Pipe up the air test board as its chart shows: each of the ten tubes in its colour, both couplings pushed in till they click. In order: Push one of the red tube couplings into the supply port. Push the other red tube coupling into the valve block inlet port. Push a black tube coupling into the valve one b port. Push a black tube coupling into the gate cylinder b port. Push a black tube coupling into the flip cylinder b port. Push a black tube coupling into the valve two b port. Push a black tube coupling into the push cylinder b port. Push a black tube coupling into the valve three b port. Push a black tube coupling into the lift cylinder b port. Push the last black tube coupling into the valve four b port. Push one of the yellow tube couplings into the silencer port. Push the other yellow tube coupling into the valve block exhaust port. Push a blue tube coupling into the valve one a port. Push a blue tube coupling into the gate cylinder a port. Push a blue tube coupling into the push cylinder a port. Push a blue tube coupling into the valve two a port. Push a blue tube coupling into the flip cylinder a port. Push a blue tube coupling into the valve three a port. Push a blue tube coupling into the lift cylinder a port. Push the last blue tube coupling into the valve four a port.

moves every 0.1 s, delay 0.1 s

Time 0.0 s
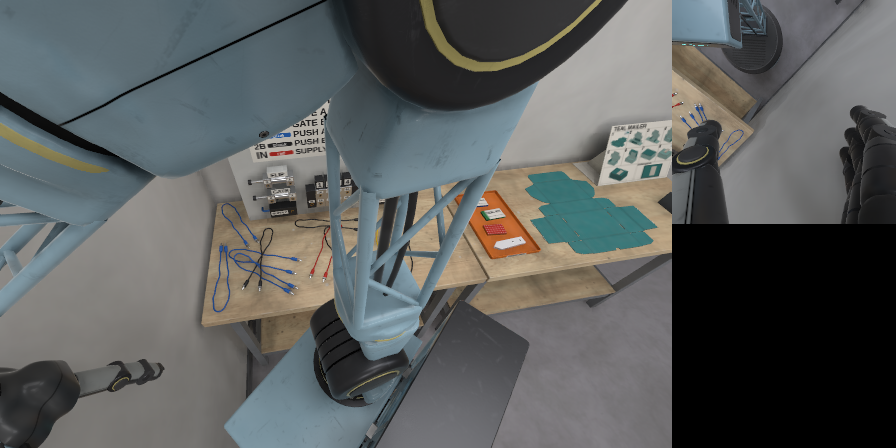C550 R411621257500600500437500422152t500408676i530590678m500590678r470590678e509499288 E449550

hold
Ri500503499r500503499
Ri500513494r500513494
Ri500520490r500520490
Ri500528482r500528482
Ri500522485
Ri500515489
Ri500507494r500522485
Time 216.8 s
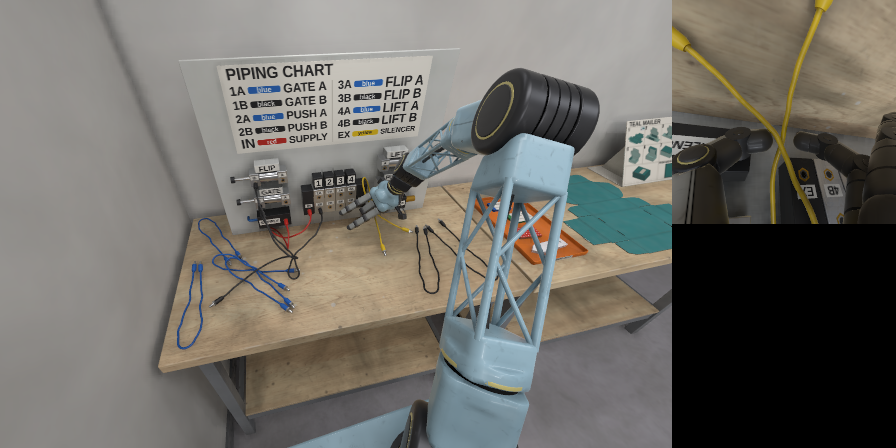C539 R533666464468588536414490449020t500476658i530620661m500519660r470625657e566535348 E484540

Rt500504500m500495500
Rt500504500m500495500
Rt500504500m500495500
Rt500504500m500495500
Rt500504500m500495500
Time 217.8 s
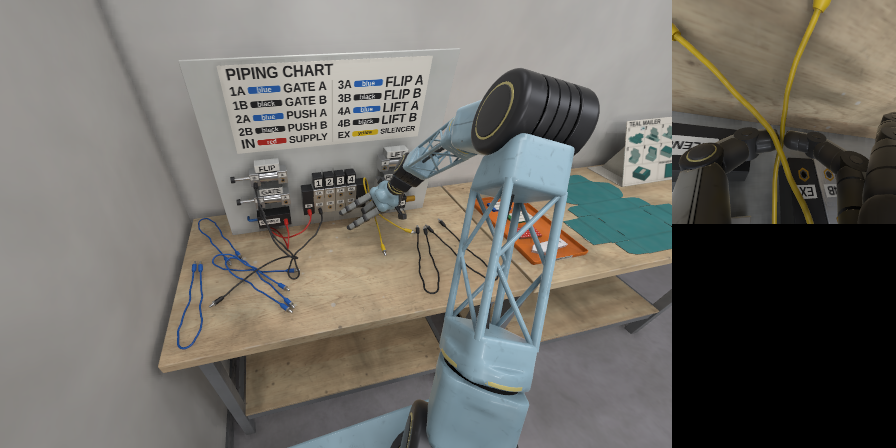C539 R533666464468588536414489449002t500483659i530620661m500509662r470625657e566535348 E484540

Rt500514491i500499500m500479486r500494505
Rt500519487i500496503m500472478r500493506
Ri500495504m500473480r500492506
Rt500517489i500496503r500492506
Ri500497502m500476483r500492506
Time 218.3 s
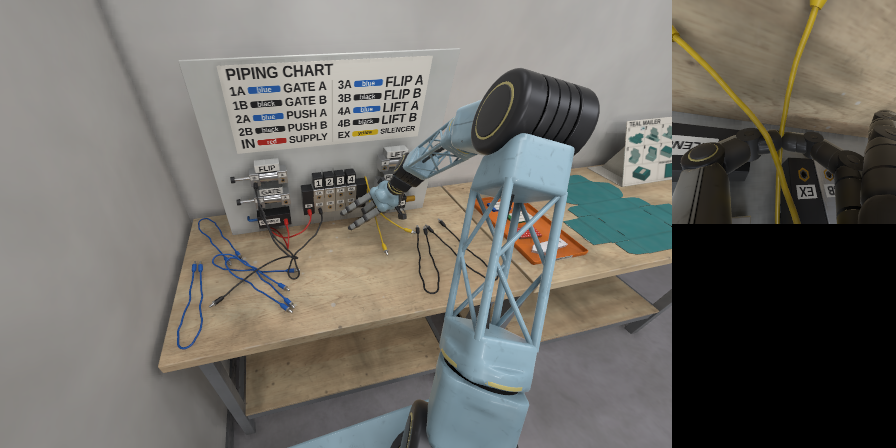C539 R533666464468588536414489449000t500486657i530611668m500506658r470615665e566535348 E484540

Ri500497502r500492505
Rr500492505
Rr500492505
Rr500492505
R501499498r500492505
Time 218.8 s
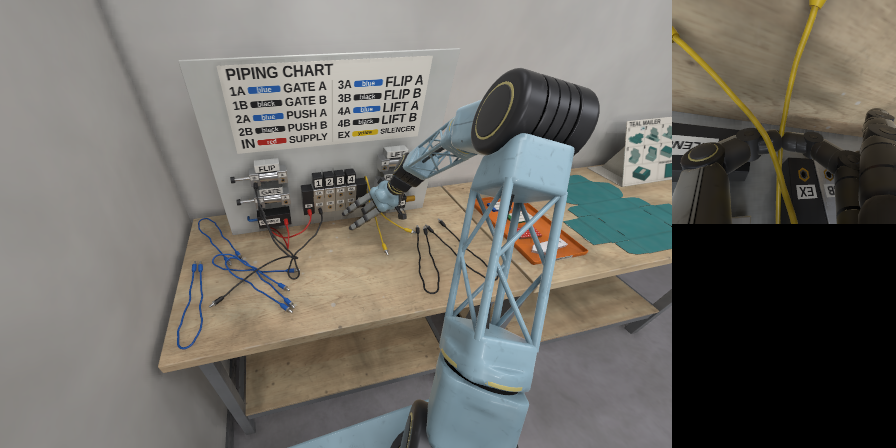C539 R533666464468588536414490449000t500486657i530606672m500506658r470603672e566535348 E484540

R501498495i500502499r500494503
R502495490
R503492485499501500500
R503487480498504498500r500498501
R502482476496507496500r500497501
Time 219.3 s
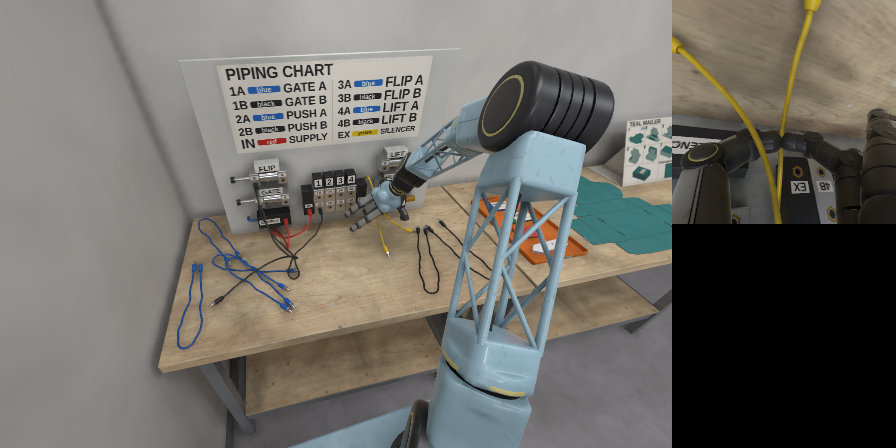C539 R534663458470589536413490452000t500486657i530608670m500506658r470597675e565530342 E484540

R500477473493510495500
R499474471491512494500
R499474471491513494500
R499475474492512494500m500475483
R500482481493509496500
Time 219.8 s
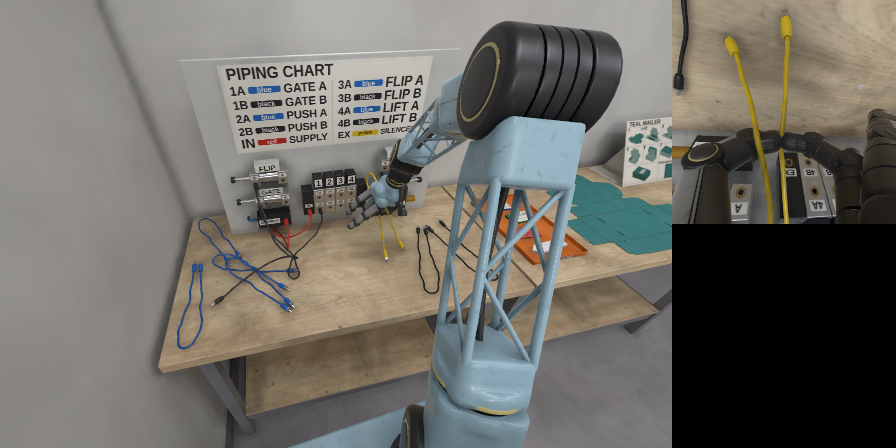C539 R534650443485595528404493472000t500487657i530608670m500505658r470594676e548518328 E484540

R500488488495506497500t500516490
R500494495497503498500
R499498498
hold
hold
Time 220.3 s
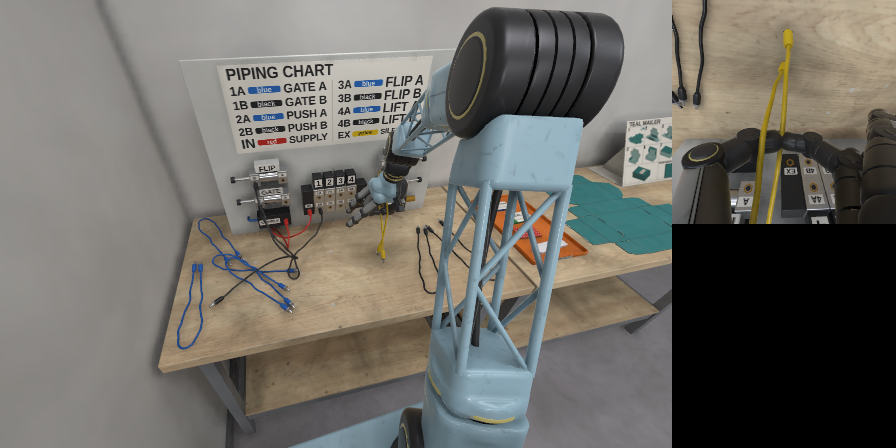C539 R534647439489596525403495478000t500487657i530608670m500505659r470594676e544516325 E484540

hold
hold
hold
hold
hold
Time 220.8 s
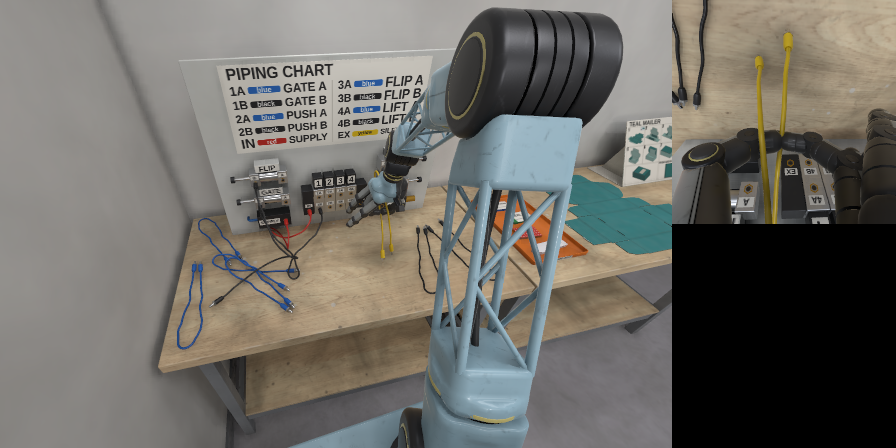C539 R534647439489596525403495478000t500487657i530608670m500505659r470594676e544516326 E484540

hold
hold
hold
hold
hold
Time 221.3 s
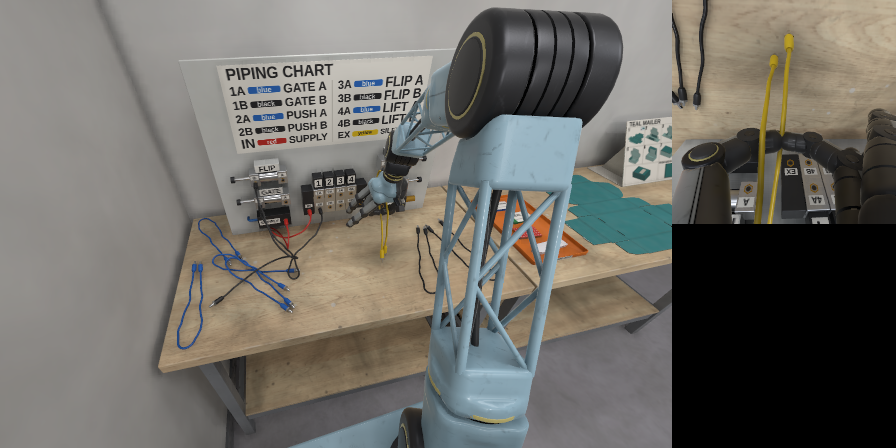C539 R534647439489596524403495478000t500487657i530608670m500505659r470594676e544516326 E484540

hold
hold
hold
hold
hold
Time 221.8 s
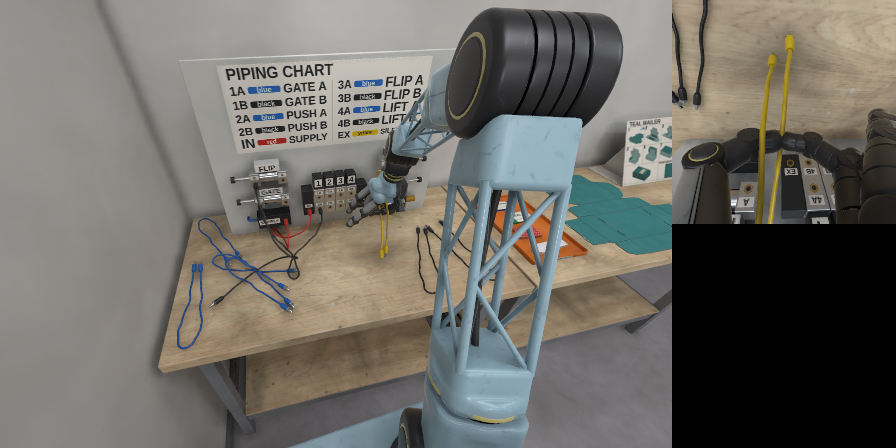C539 R534647439489596524403495478000t500487657i530608670m500505659r470594676e544516326 E484540

hold
hold
hold
hold
hold
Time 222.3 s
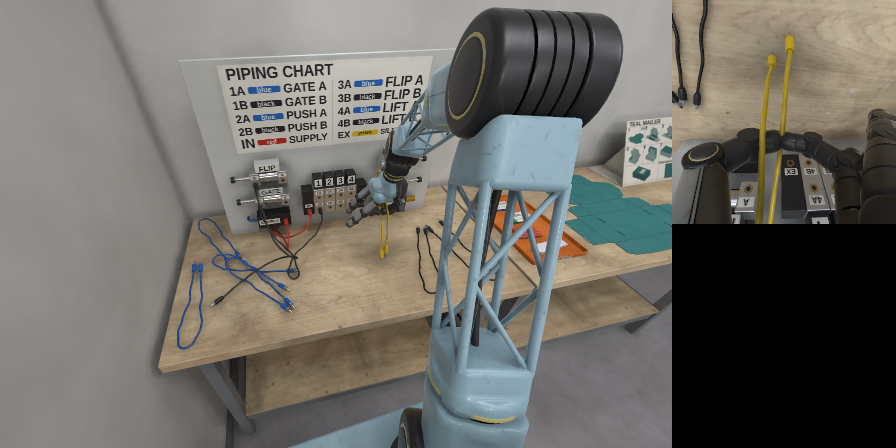C539 R534647439489596524403495478000t500487657i530608670m500505659r470594676e544516326 E484540

hold
hold
hold
hold
hold
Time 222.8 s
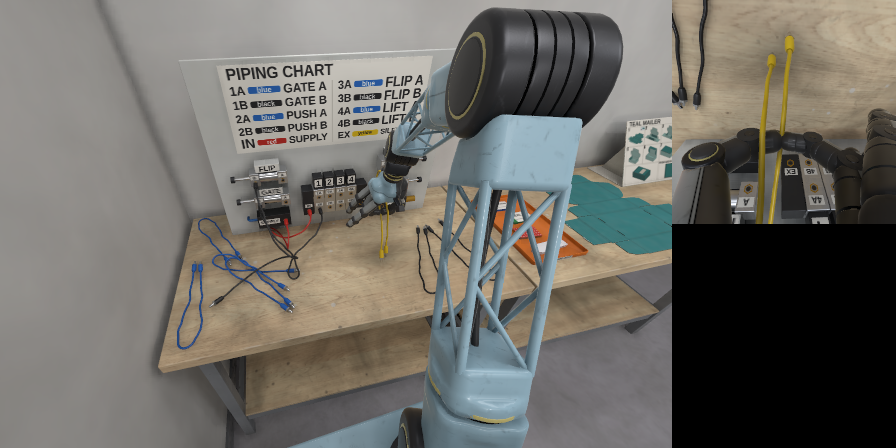C539 R534647439489596524403495478000t500487657i530608670m500505659r470594676e544516326 E484540

R500499500
R500497499499501500500
R499495498499502500500
R499491496499503500500
R499487494499504499500
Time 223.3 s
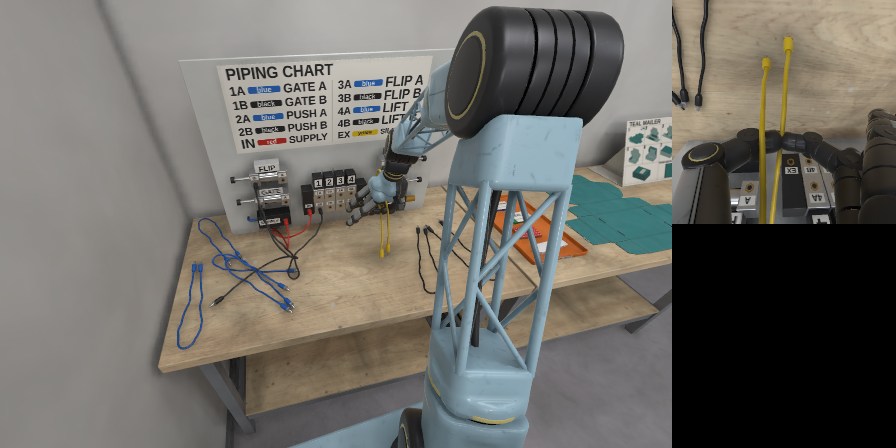C539 R534645438490597524402494481000t500487657i530608670m500505659r470594676e544516324 E484540

R499482493499506499500
R498479491499507499500
R499474489498509499500
R498470487497510500500
R497466486497512500500
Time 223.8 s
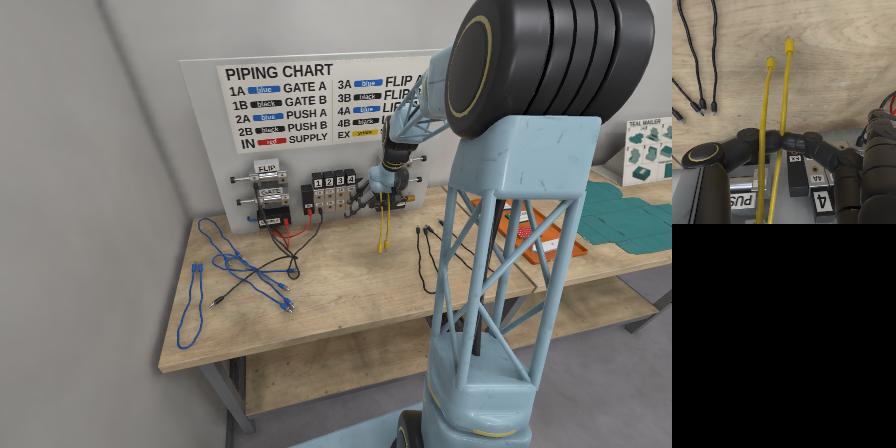C539 R533632433494597522400495496000t500487657i530608670m500505659r470594676e540511315 E484540

R496464484497514499500
R493464481498515499500
R490467480498517499500
R488470478497519500500
R485473477497520500500
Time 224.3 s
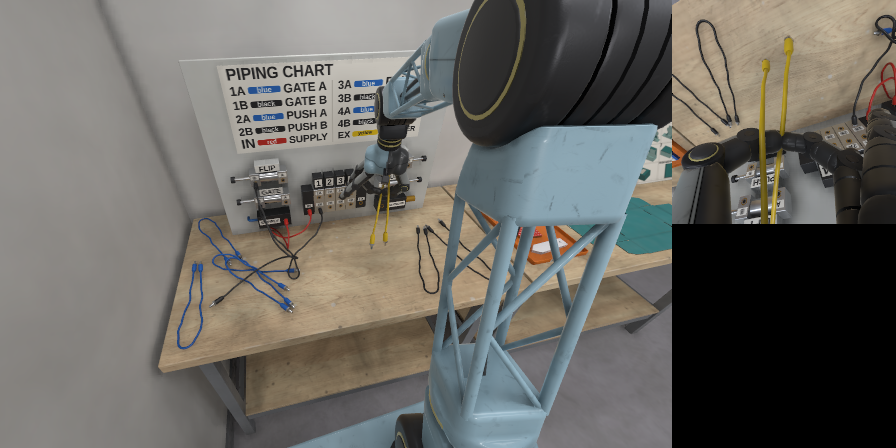C539 R529614422501598519404496526000t500487657i530608670m500505659r470594676e537507300 E484540

R482476475498522500500
R480478474499524500500
R478482472499525500500
R475485471499526500500
R473486471499527500500
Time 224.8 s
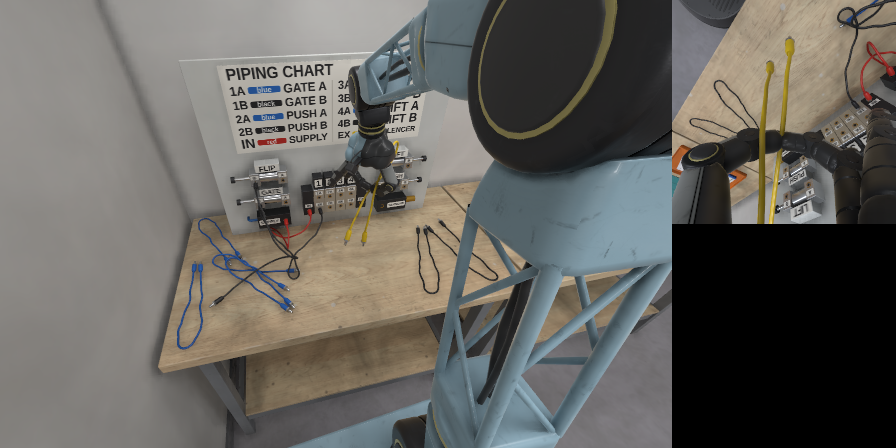C539 R518603407509598516425496566000t500487657i530608670m500505658r470594676e535504287 E484540

R473487471499527500500
R475488473499524500500
R478489476499522500500
R481491479499519500500
R484493482499516500500
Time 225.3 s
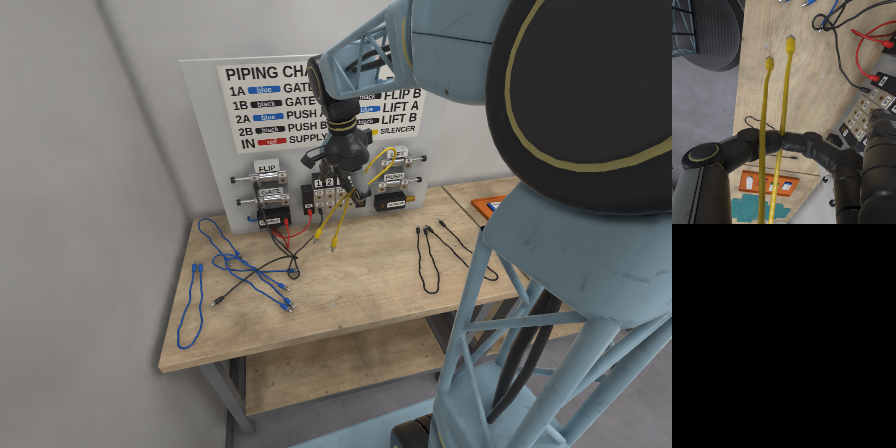C539 R506596393515598510461496592000t500487657i530608670m500505658r470594676e535503280 E484540

R487494486499513500500
R490495490500510501500
R493497493500507501500
R496498495499504500500
R498499498499502500500
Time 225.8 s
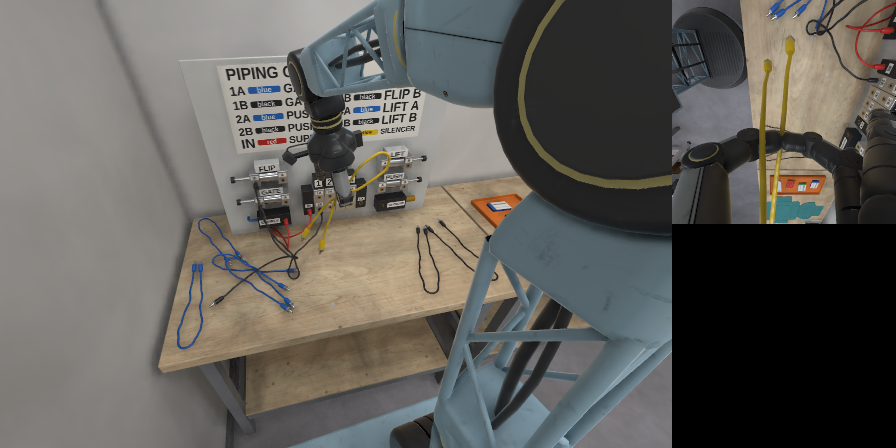C539 R501594387516598507478496597000t500487657i530608670m500505658r470594676e535503279 E484540

hold
hold
hold
hold
hold
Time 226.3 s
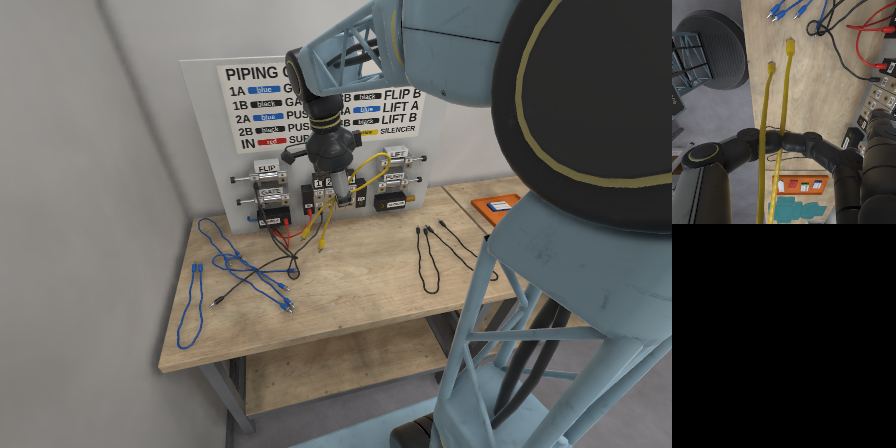C539 R500594387516599507479497598000t500487657i530608670m500505658r470594676e535503279 E484540

hold
hold
hold
hold
hold
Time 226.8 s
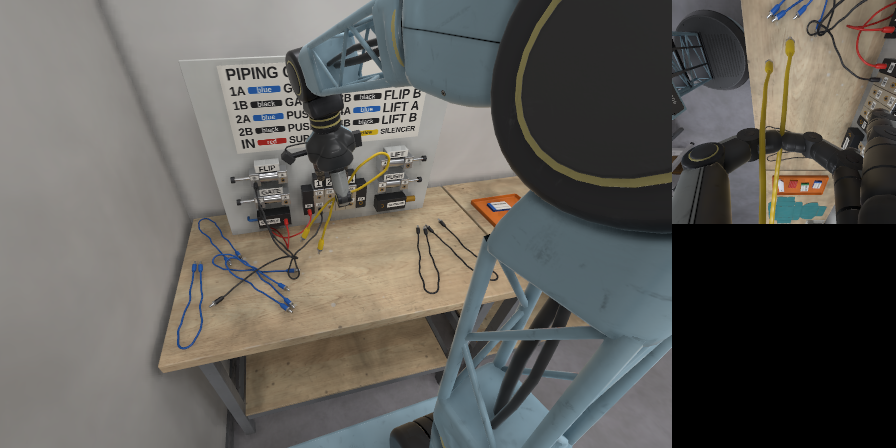C539 R500594387516599507478497598000t500487657i530608670m500505658r470594676e535503279 E484540

hold
R500503499
R501508499
R502516499
R503524499
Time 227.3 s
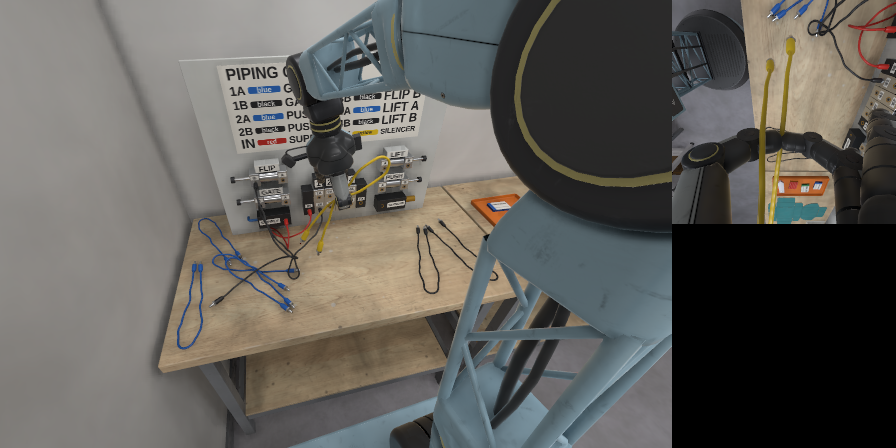C539 R501598387516599507479497598000t500487657i530608670m500505658r470594676e535503279 E484540

R503533498
R504539498
R504542497501500500500
R505543497
R505543497
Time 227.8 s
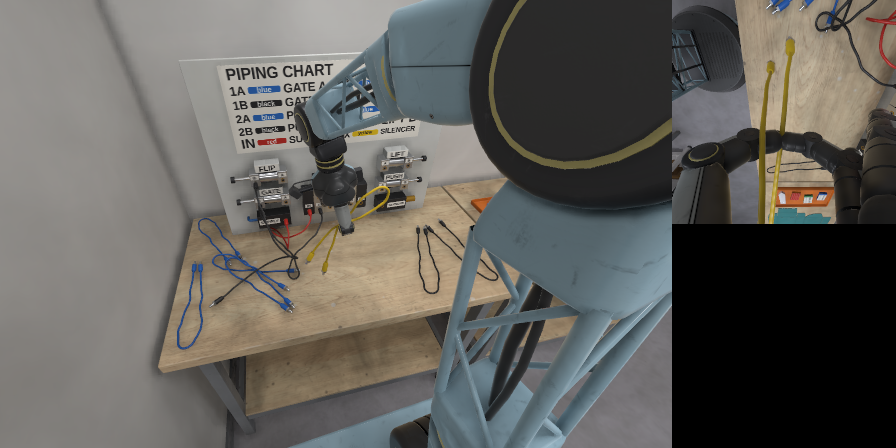C539 R503619386516598507479497598000t500487657i530608670m500505658r470594676e533504284 E484540

R506543498
R509542499500500502500
R511540499
R514538500500500502500
R516536501500500503500
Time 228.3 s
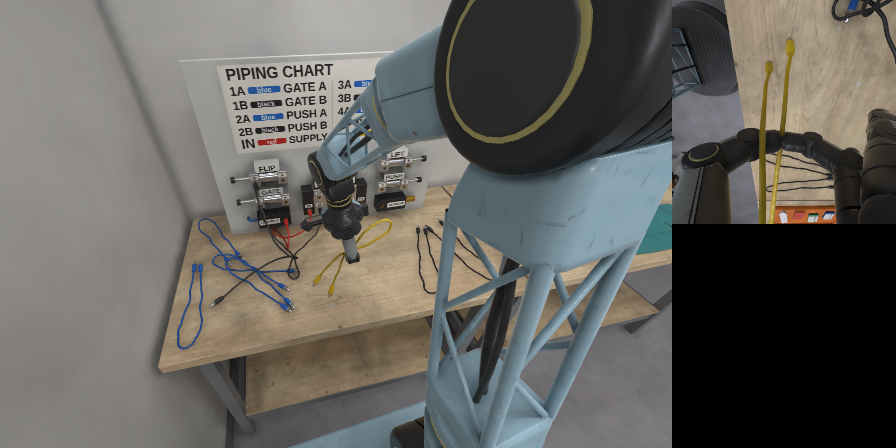C539 R508642385514599506479497598000t500487657i530608670m500505658r470594676e531506294 E484540

R519535502500500504500
R520534502500500504500
R519534503500499504500
R517533503499499504500
R517532502499500504500
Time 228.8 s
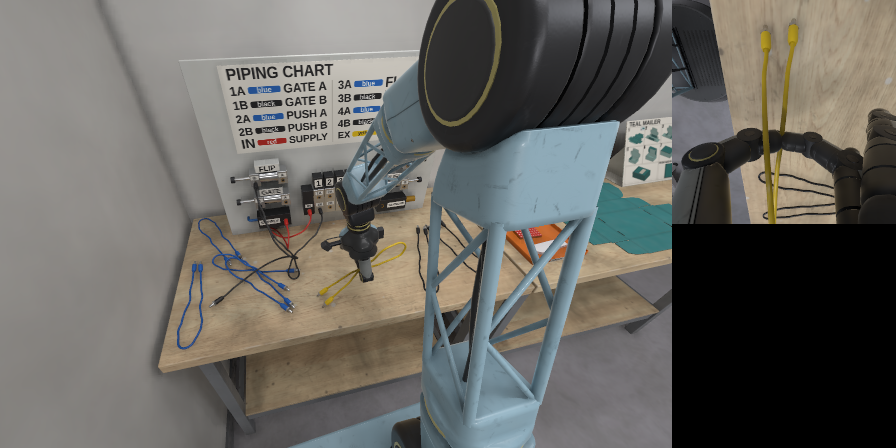C539 R518661387507600505478497598000t500487657i530608670m500505658r470594676e531509306 E484540

R516531502500500504500
R514530502500500504500
R513528503500500503500
R511524503500500503500
R508519501500500503500
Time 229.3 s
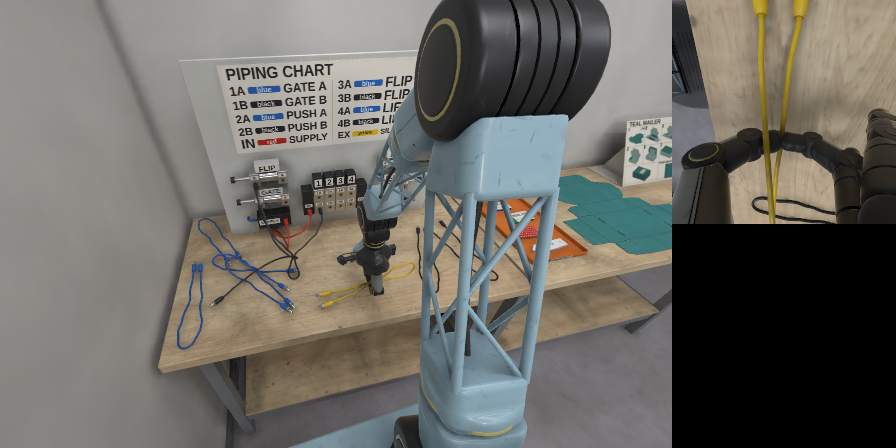C539 R526677388501600504479497598000t500487657i530608670m500505658r470594676e535514320 E484540

R505513500
R504507501m500476483r500501500
R502503500t500510493i500504497m500485489r500508496
Rt500497500i500508494m500504498r500520488
Rt500489500i500515489m500517501r500518490
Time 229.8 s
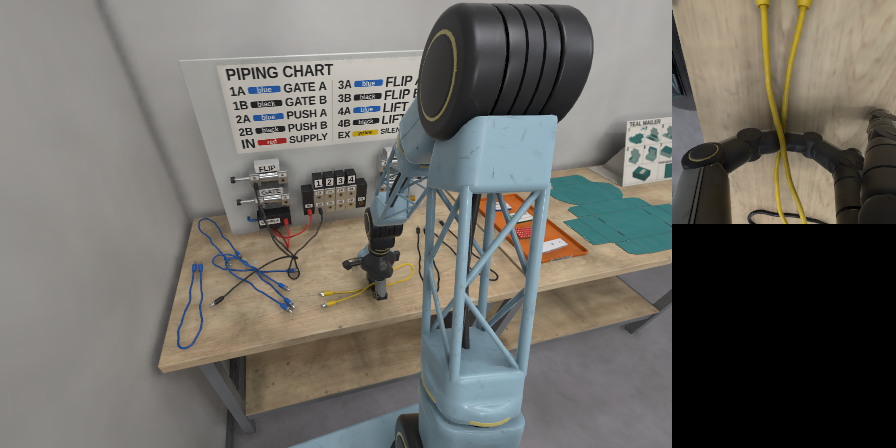C539 R527681389499600504479496598000t500486657i530611668m500506658r470602673e536515323 E484540

Rt500487502i500514489m500519502r500516490
R500500500t500488501m500517502r500514490
Rt500494501m500508501r500510491
Rt500498500m500501500r500507494
hold
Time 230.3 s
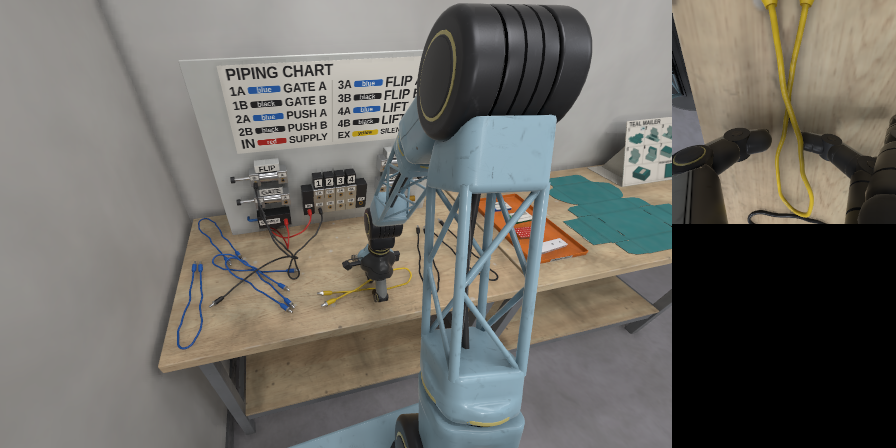C539 R527681389499600504479496598028t500473658i530624657m500526660r470623658e536515323 E484540

Rt500501500
R500499500t500499500m500501500
R500495500t500496500m500504500
R500491500t500498500m500501500
R500488500t500496500m500504500
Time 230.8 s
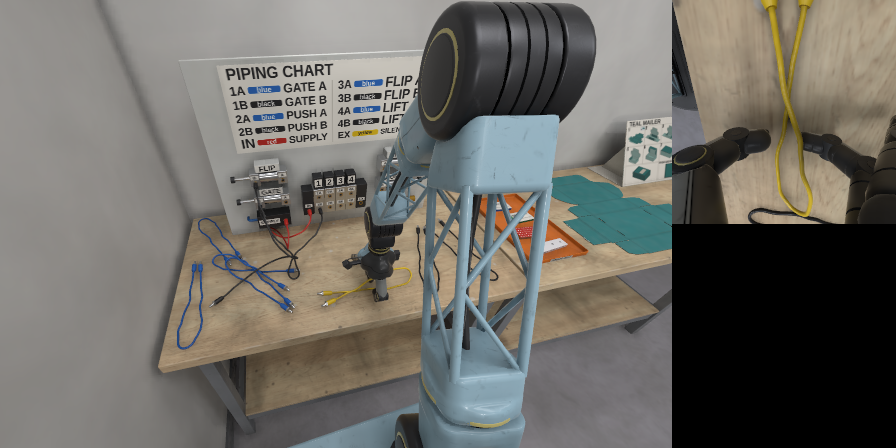C539 R527679389499600504479496598031t500472658i530624657m500527660r470625657e536514322 E484540

R500489500t500499500m500501500
R500493500t500496500m500504500
Rt500493500m500506499
Rt500490505m500510504
Rt500488510m500511510
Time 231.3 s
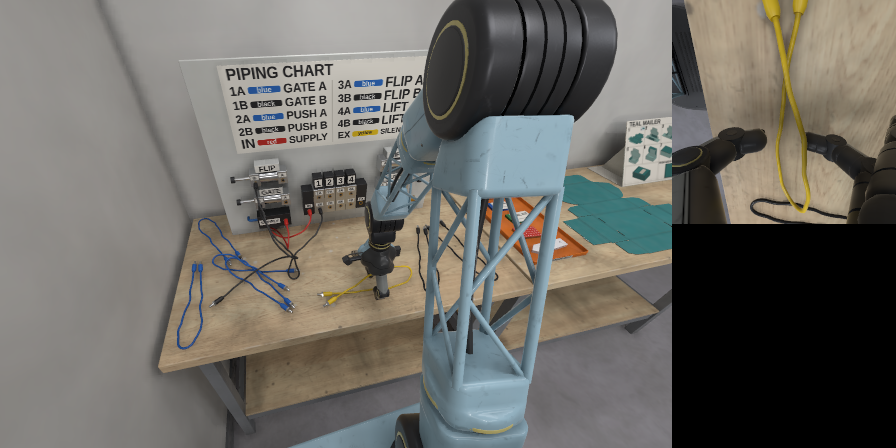C539 R527676389499600504479496598044t500465658i530624657m500533661r470625657e536513319 E484540

Rt500488515m500512515
Rt500488514m500511513
Rt500488509m500510508
Rt500491504m500508503
Rm500505501
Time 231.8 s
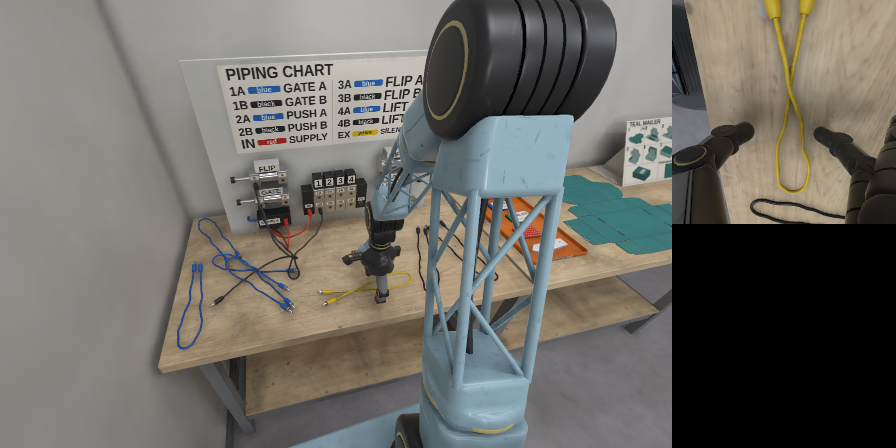C539 R527676389499600504479496598080t500447676i530624657m500551678r470625657e536513319 E484540

hold
hold
hold
hold
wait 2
R500496500
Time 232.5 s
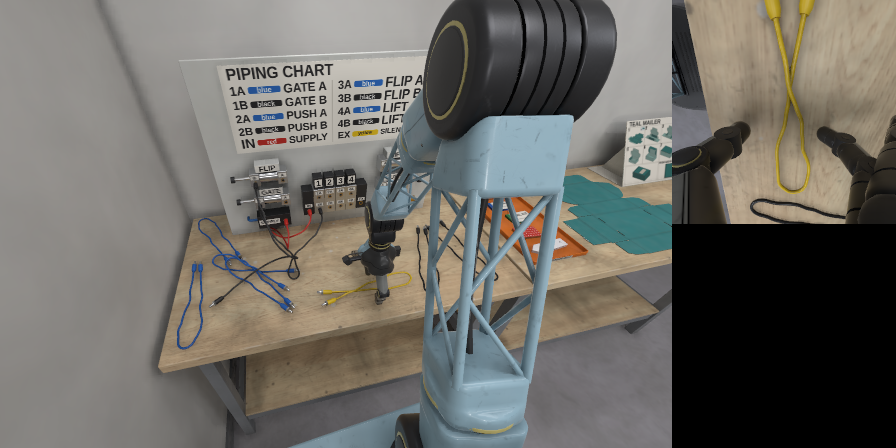C539 R527676389499600504479496598084t500445676i530624657m500553678r470625657e536513319 E484540

R501490501t500502500m500498500
R504483505500497499500t500505500m500494500
R508477510500495498500t500509496m500491496
R512472517501491497500t500511491m500489491
R516470523501488496500t500512486m500489486
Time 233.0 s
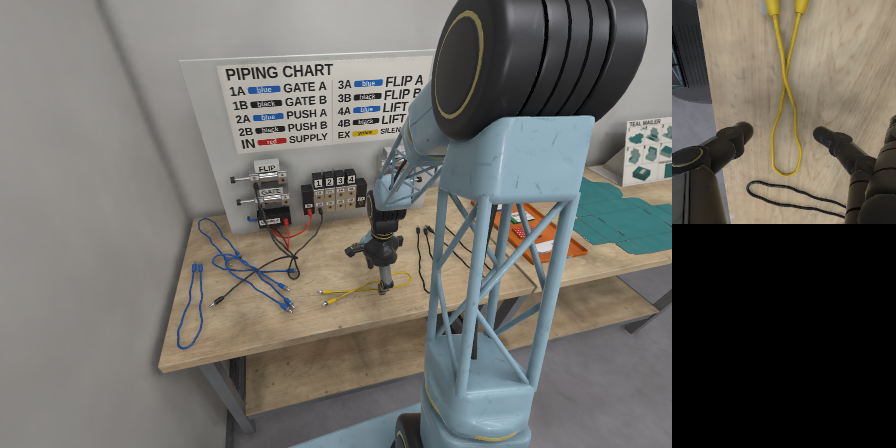C539 R530666393502600505471496596067t500453673i530624657m500543674r470624657e537511313 E484540

R520469529502485495500t500511485m500490486
R524472533502484494500t500510490m500490491
R526476535503483494500t500507494m500490496
R526482536504482494500t500504498m500490499
R527489537505480494500t500503499m500494499
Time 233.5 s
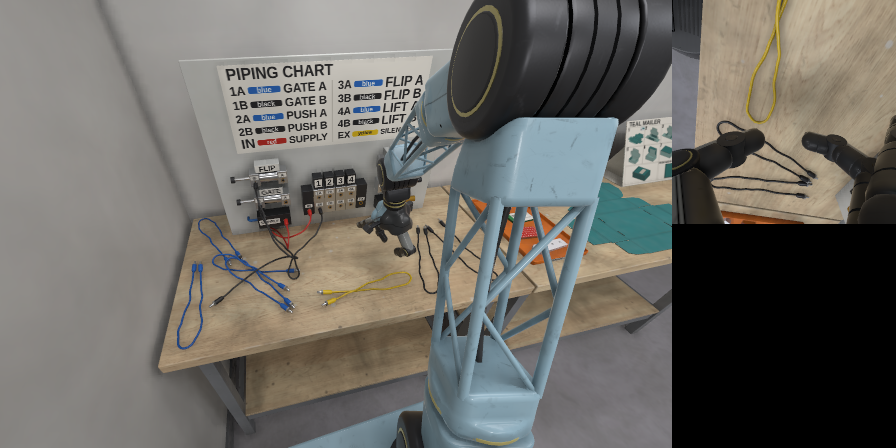C539 R543652411509599511442496582036t500468657i530624657m500528661r470624657e540511313 E484540

R528494539506479494500t500503501m500496500
R530497540506480494500t500505502m500498500
R530500540507480495500t500504501m500498499
R530501540508479496500t500507498i500498502m500491496r500496504
R531502540508479496500t500501500i500500499m500499500r500500499
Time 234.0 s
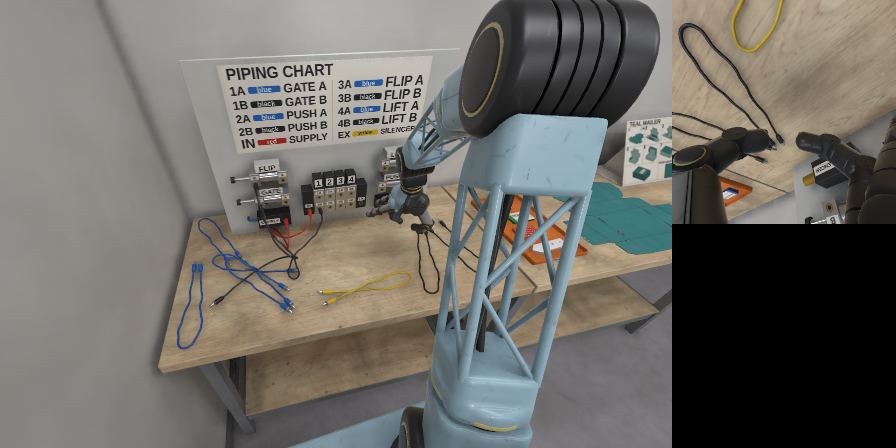C539 R559651433511596526415495552026t500473658i530624657m500522659r470624658e548515322 E484540

R531503540508479497500t500501499i500499500m500497499r500499500
R529505539509479497500t500500501i500501499m500504502r500502498
R527510534508482498500i500505496
R521516529507485499500i500505496
R515521522505490500500
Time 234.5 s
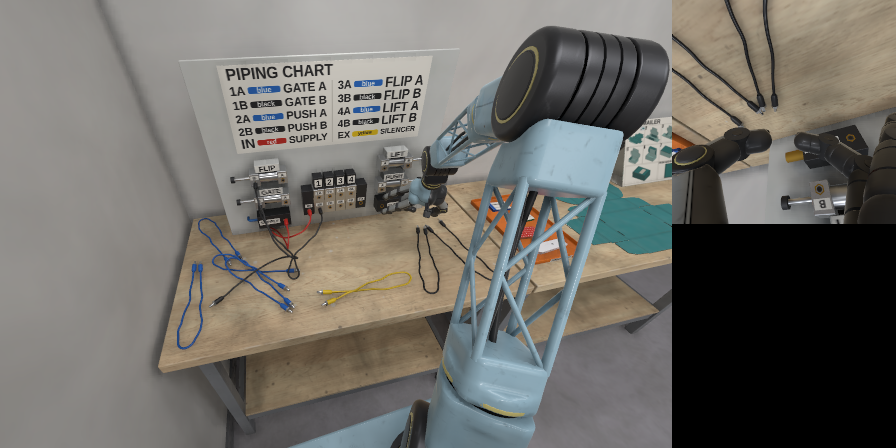C539 R574655453504591540402496518025t500474658i530624658m500523660r470625657e565523332 E484540

R509522514504494500500
R503519506503497500500
R500514502
R499507500
Ri500502498
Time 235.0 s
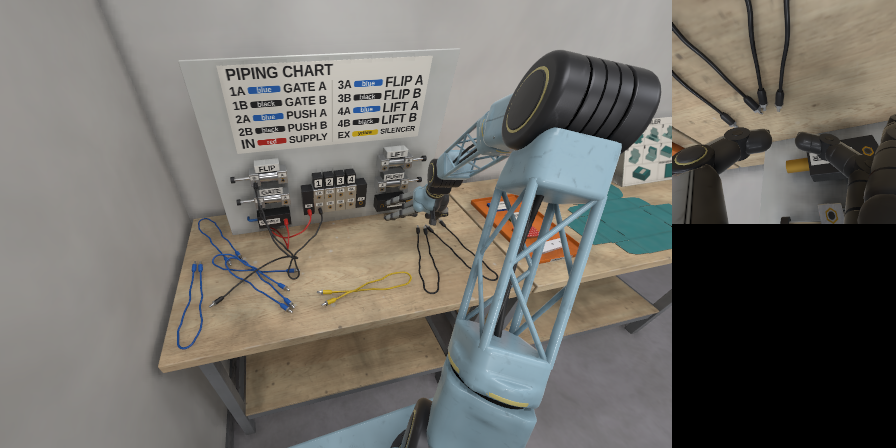C539 R577664457501590544401495512025t500474658i530623658m500523660r470624657e570528337 E484540

hold
hold
R495504492496496503500t500499500m500502500
R491506483492491507500t500495500m500505500
R488509475488486510500t500492500m500509500e539511495
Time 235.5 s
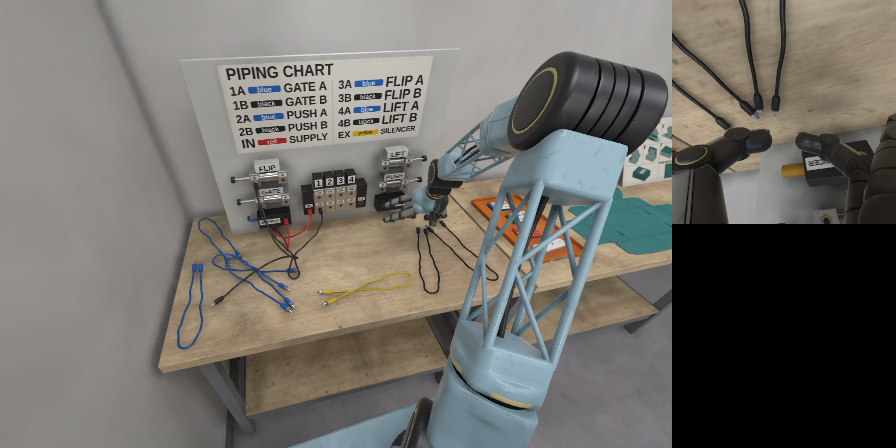C539 R575665453495592539401492507028t500473658i530623659m500525660r470624657e576529336 E484540

R483512471485482512500t500489501m500511501e540517499
R485516476487485510500t500488507m500512507
R491519484491490507500t500488512m500511511
R495520496t500488516m500507513
R499518506498498502500t500488513m500511512
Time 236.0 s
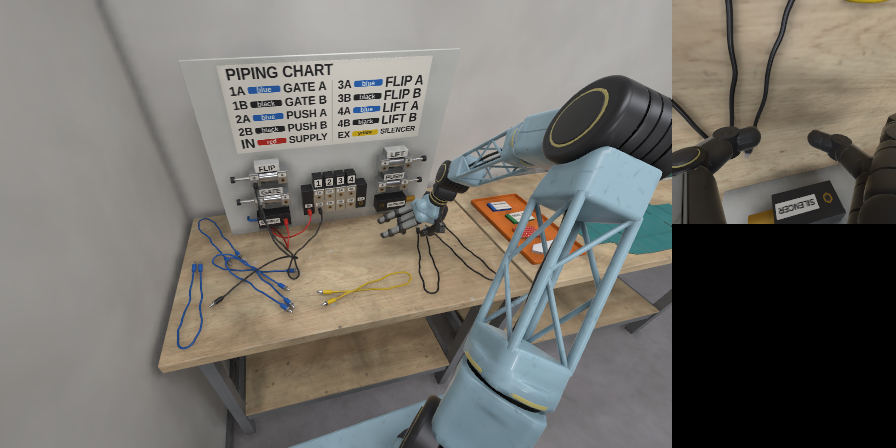C539 R568674443476595518403478488061t500457668i530623659m500542671r470624657e590537339 E484540

R502512515t500491507m500509507
R503505523500500500500
R501503527t500494501
R497503525t500496499
R488503515t500495499
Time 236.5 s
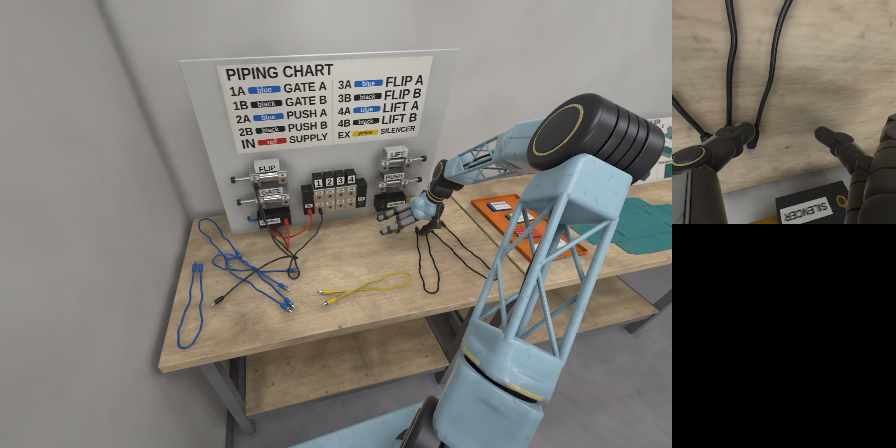C539 R568676454476596517403478487077t500450676i530623659m500550678r470624657e590544347 E484540

R478504505
R472503498
R470503494
R469503493
R470501493t500503501
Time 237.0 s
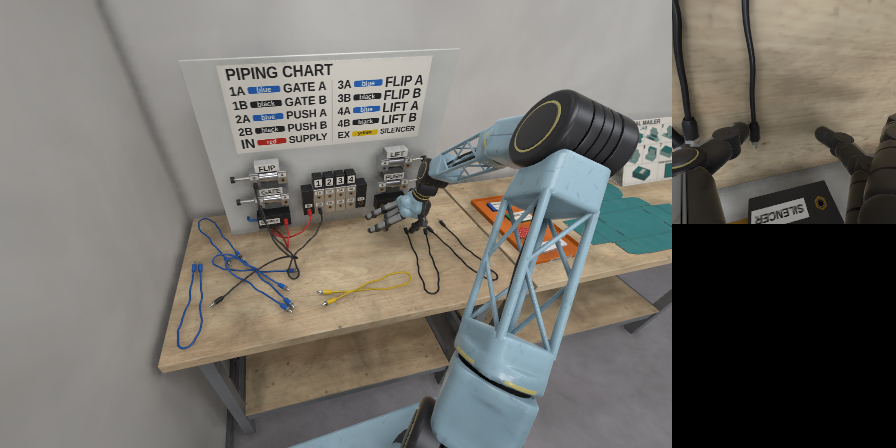C539 R555676454477596518403479487082t500444674i530623659m500550678r470624657e583542349 E484540

R477493494
R487484495t500504501
R505481495t500502501
R521485494
R535492492
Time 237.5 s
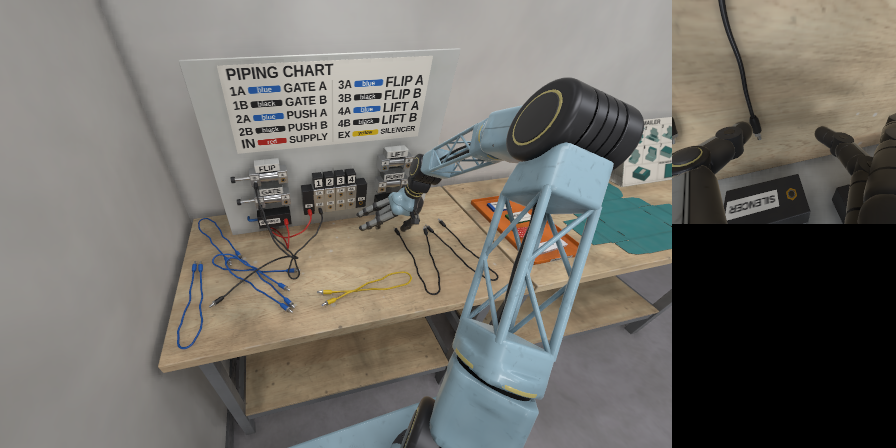C539 R553669451476595518403478487079t500448676i530623659m500550678r470624657e582538344 E484540

R541497490t500499500
R543500489
R543501490
R536505491
R525510494
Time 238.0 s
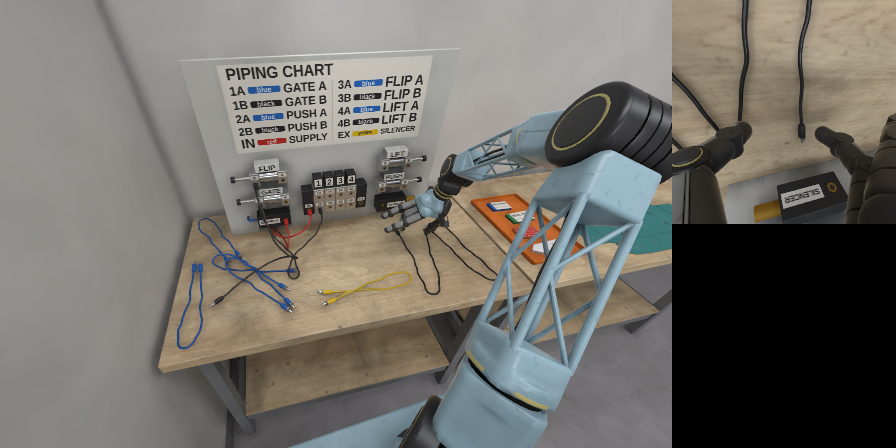C539 R575669446475595518404477487079t500447676i530623659m500550678r470624657e593538338 E484540

R512516499
R504519504
R499514513
R496506521
R492504523
